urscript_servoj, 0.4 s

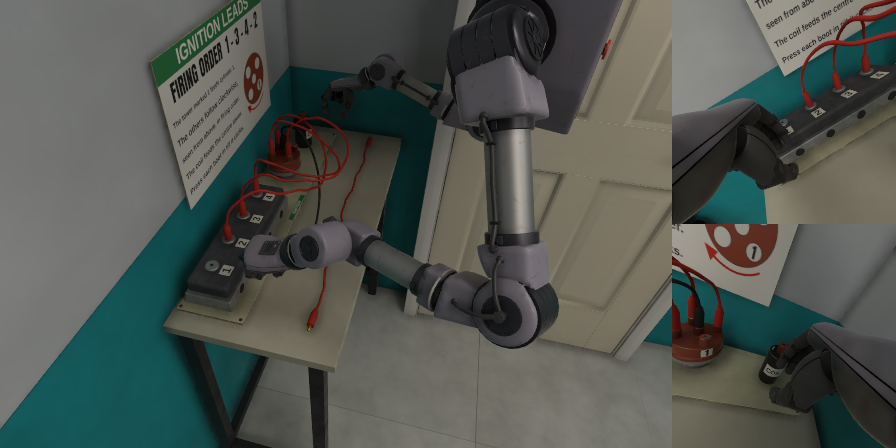R joints 4 2 103 15 -57 2, 547 -232 944, 21 24 -95, 98 0 22, 28, tips 15 25 124, 22 69 125, 5 68 126, -11 40 66, -27 37 59. L joints -34 31 120 4 -35 40, 363 370 928, 25 -12 -96, -96 -18 -22, 29, tips 15 -25 124, 22 -68 125, 5 -69 125, -11 -40 65, -27 -38 59. Torso joints 573. Base. Camera -76 861 1647, 36 -64 -68, -87 -49 1
servoj([0.0759, 0.0309, 1.7896, 0.2537, -0.9936, 0.0305]) # right
rq_move(180) # right
set_thumb([0.015, 0.025, 0.124]) # right
set_index([0.022, 0.069, 0.125]) # right
set_middle([0.005, 0.068, 0.126]) # right
set_ring([-0.011, 0.040, 0.066]) # right
set_little([-0.027, 0.037, 0.059]) # right
servoj([-0.5952, 0.5363, 2.0950, 0.0629, -0.6091, 0.7031]) # left
rq_move(179) # left
set_thumb([0.015, -0.025, 0.124]) # left
set_index([0.022, -0.068, 0.125]) # left
set_middle([0.005, -0.069, 0.125]) # left
set_ring([-0.011, -0.040, 0.065]) # left
set_little([-0.027, -0.038, 0.059]) # left
set_torso([0.573])
set_base([0.000, 0.000, 0.0000])

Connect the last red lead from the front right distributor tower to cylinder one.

servoj([-0.0792, -0.0608, 1.7274, -0.2756, -0.7492, 0.0179]) # right
rq_move(179) # right
servoj([-0.6192, 0.1089, 2.0159, -0.6001, -0.6888, 0.7188]) # left
rq_move(180) # left
set_ring([-0.012, -0.040, 0.065]) # left
set_base([0.000, 0.000, 0.0001])
